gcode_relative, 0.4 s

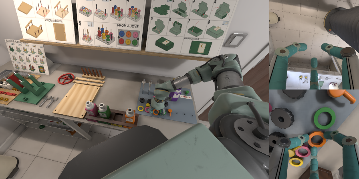R 345 -320 28, 0 0 -100, -81 59 0, 37, tips 0 -22 146, 30 17 146, -20 11 146. L 269 424 584, 0 0 -100, 5 -100 0, 40, tips 0 28 146, 24 -14 146, -24 -14 146. Head -25 50. Camera 94 -33 693, 58 -28 -77, -43 -90 0

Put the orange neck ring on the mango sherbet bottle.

T1 G91 G1 X-5.1 Y43.4 Z68.9 A0.0 B0.0 C0.0 S22.1
T2 G91 G1 X-0.7 Y-0.4 Z0.2 A0.0 B0.0 C0.0 S39.9
